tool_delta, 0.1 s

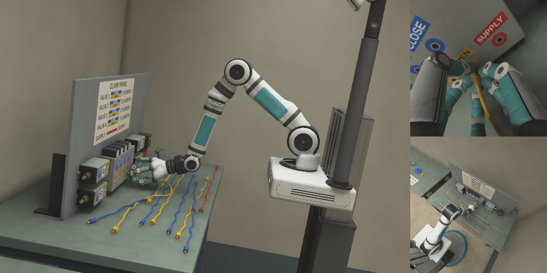R -223 524 1680, -92 38 2, 37 90 -22, 7, tips 0 -21 142, 10 -3 144, 5 5 143, -5 4 143, -10 -4 144. Base. Camera 565, 3 19 98, 99 -15 0

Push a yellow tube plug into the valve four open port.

R500494511500500500517t500522486i463512463m479472466r523472464l536514464 B500500500
